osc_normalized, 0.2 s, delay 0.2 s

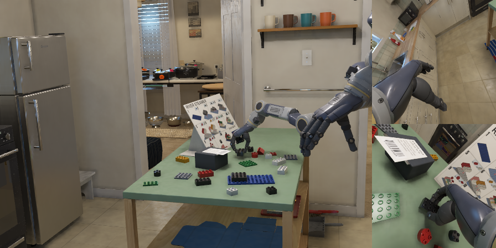R 462 -719 840, 0 0 -100, 96 -28 0, 25, tips 15 27 124, 24 67 125, 7 67 125, -9 40 58, -21 40 52. L 413 376 1136, 0 0 -100, -100 0 0, 96, tips 15 12 123, 21 -106 124, 4 -106 125, -13 -107 122, -28 -104 102. Base. Camera 777 1395 1426, -2 -98 -20, -100 3 -5

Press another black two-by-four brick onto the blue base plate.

[-0.106, 0.280, 0.030, -0.002, -0.003, 0.375, 0.79, 0.000, 0.000, 0.000, 0.000, 0.000, 0.000, 0.000, 0.000, 0.000, 0.000, 0.000, 0.000, 0.000, 0.000, 0.000, 0.000, 0.000, 0.000, 0.000, 0.000, 0.000, -1.00, 0.000, 0.000, 0.000, 0.000, 0.000, 0.000, 0.000, 0.000, 0.000, 0.000, 0.000, 0.000, 0.000, 0.000, 0.000, 0.000, 0.000, 0.000]
